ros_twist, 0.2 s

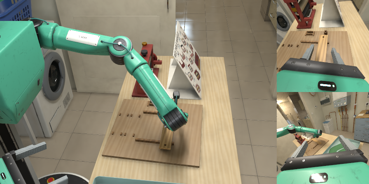R 430 -428 445, 69 71 -16, 70 -70 -11, 110. L 688 163 110, -9 83 -55, 97 -6 -24, 60. Base. Camera 737 -846 984, -15 79 -60, 99 14 -7

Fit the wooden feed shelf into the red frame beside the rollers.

right_twist: {linear: {x: 0.000, y: 0.000, z: 0.000}, angular: {x: 0.00, y: 0.00, z: 0.00}}
right_gripper: {position: 0.110}
left_twist: {linear: {x: 0.002, y: -0.003, z: -0.030}, angular: {x: 0.00, y: 0.00, z: 0.00}}
left_gripper: {position: 0.060}
cmd_vel: {linear: {x: 0.000, y: 0.000}, angular: {z: 0.00}}
